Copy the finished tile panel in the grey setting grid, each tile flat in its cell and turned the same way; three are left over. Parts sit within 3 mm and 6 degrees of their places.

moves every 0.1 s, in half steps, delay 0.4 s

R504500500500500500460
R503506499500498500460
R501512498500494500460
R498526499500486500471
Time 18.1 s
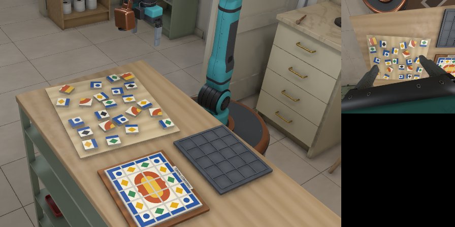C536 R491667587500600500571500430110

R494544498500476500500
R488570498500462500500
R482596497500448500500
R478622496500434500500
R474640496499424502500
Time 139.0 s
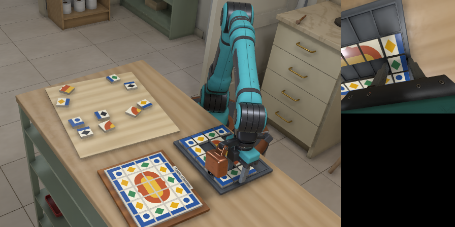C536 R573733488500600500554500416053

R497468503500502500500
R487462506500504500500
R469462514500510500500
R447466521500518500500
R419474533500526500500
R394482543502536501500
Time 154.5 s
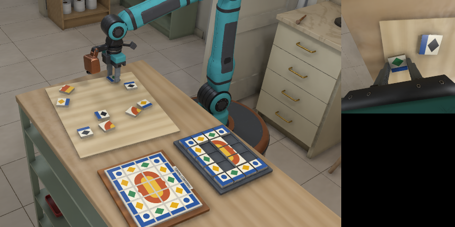C536 R459734621500600500563500423044

R503488499
R503474497
R508460495500496500500
R515452489500490500500
R533454476500478500500
R549458461500466500500
R574468440500448500500
R598478422500434500500
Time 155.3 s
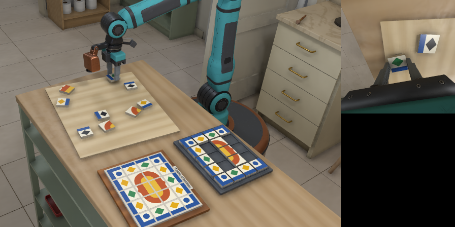C536 R459730620500600500564500423044

R620488404500418500500
R632494394500408500500
R640498386498402499500
R642502385499400497500
R645502384499400497500
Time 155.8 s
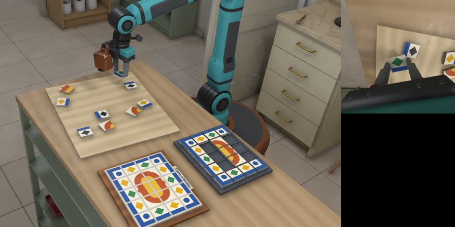C536 R471723610500600500584500446044

R645502384499400497500
R645502384499400497500
R645502384499400497500
R645504384499400497500
R643504383499400497500
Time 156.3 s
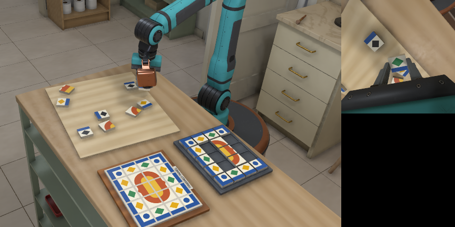C536 R498722589499600500599501511044

R645502384501398498500
R645502384501398498500
R645502384501398498500
R643504383501400498500
R643504383499400497500
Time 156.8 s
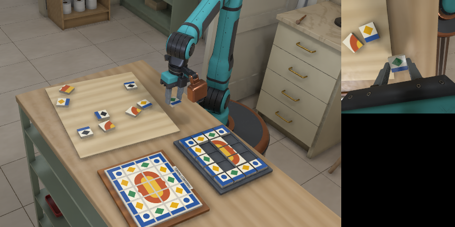C536 R527722566499600500569501572044

R642508385501400498500
R636510389501404498500
R626516398501412498500
R606522414501426498500
R584524431499442497500
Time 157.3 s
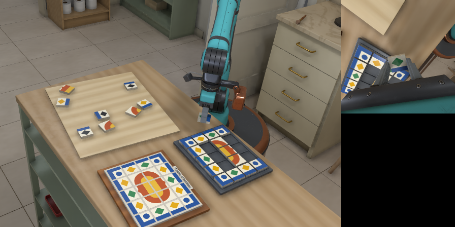C536 R555722543499600500506500600044

R558524454499460497500
R537522471499476497500
R521514484500488500500
R509508493500494500500
hold
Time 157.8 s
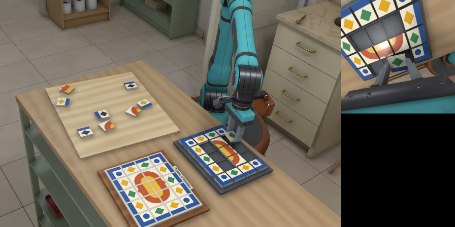C536 R577725525500600500453500588044

R503502499
hold
hold
hold
hold
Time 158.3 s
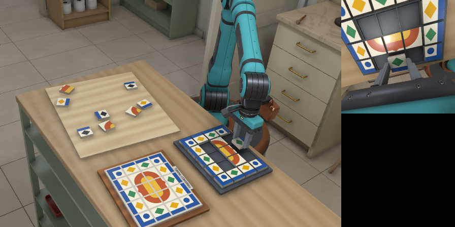C536 R580727523500600500446500584044

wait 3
R502502501
hold
hold
R500514500
R500524500
R500530500
R501528498
R503520499
R503514499
R502508501
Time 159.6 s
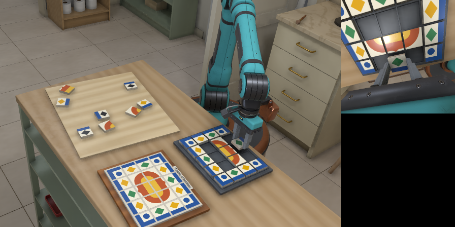C536 R580729523500600500446500584044

hold
hold
hold
R503504499500500500510
R503502499500500500509
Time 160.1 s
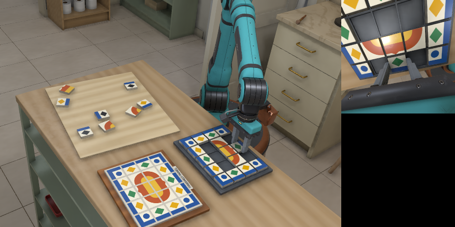C536 R580732523500600500446500584044

hold
hold
hold
R503490499
R502480501
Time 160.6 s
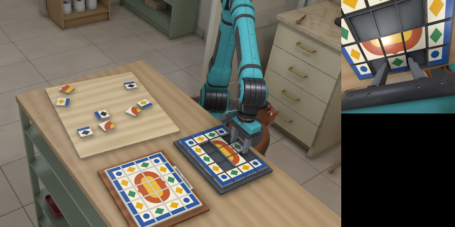C536 R580732523501600500446500584053

R497468503
R489462507500502500500
R469464514500506500500
R448468523500510500500
R418476535499514502500
R392482547499518502500
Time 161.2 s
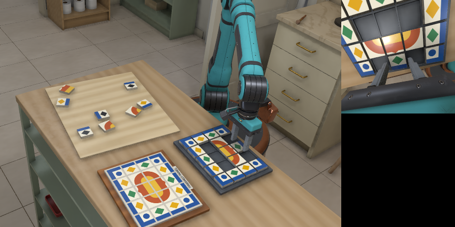C536 R579728523501600500446500584053

R371490558501520503500
R355496565502522501500
R347500570502524501500
R343500571500526500500
R342502573499526502500
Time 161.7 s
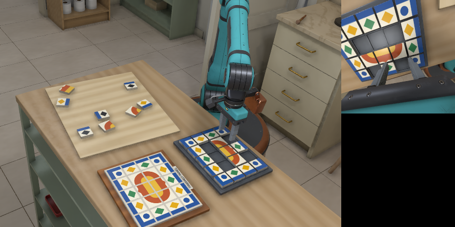C536 R563723530500600499454501589053

R342502573501526503500
R342502573501526503500
R341502570501526503500
R341502570501526503500
R341502570501526503500
